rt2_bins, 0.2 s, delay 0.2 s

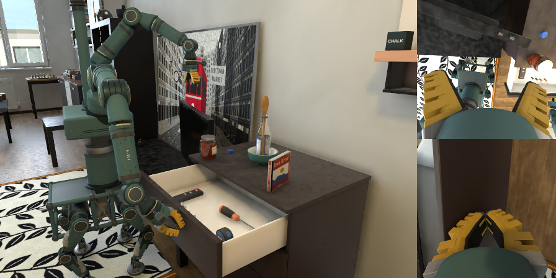R 182 -751 85, 67 -22 -71, -74 -28 -61, 0. L 531 -74 491, 0 0 -100, 0 -100 0, 87. Camera -99 -1577 653, 42 86 -28, 90 -44 -1

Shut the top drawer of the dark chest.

0 158 131 128 128 128 128 254 128 128 128 128 128 128 1
